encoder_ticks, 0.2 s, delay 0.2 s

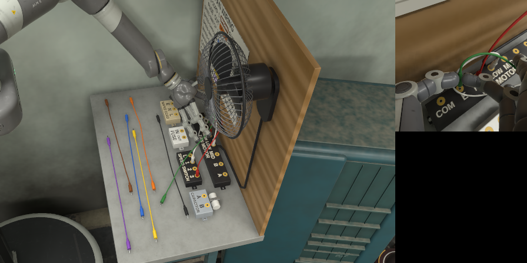R joints -45 84 -35 82 127 -21 56, 760 46 78, 58 -52 -63, -67 -74 0, 3, tips 0 -15 158, 30 94 177, 0 11 161, -30 93 177. Torso joints 958. Base. Camera 222 -960 1211, 30 61 -73, 93 -37 7
1539,3003,1644,2976,3492,1809,2687,3,0,-15,158,30,94,177,0,11,161,-30,93,177,958,0,0,2048

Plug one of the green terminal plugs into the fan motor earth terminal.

1557,3017,1665,2947,3501,1781,2673,0,0,-7,153,30,93,177,0,-1,153,-30,95,176,958,0,0,2048
